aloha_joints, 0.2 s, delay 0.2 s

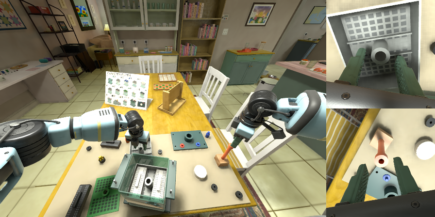R joints 117 69 -100 115 -90 85 1, 430 -353 203, 0 0 -100, -71 71 0, 40. L joints 103 20 -105 82 -95 72 46, 524 89 71, 0 0 -100, -29 -96 0, 46. Torso joints 452. Base. Camera 172 -8 618, 78 -7 -62, -9 -100 0
[1.802, 0.347, -1.826, 1.425, -1.659, 1.250, 0.809, 0.42, 2.040, 1.203, -1.743, 2.009, -1.573, 1.483, 0.015, 0.37, 0.452, 0.000, 0.000, 0.000]

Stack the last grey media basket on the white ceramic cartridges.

[1.768, 0.334, -1.838, 1.393, -1.680, 1.221, 0.801, 0.42, 2.040, 1.202, -1.743, 2.009, -1.573, 1.483, 0.015, 0.37, 0.452, 0.000, 0.000, 0.000]
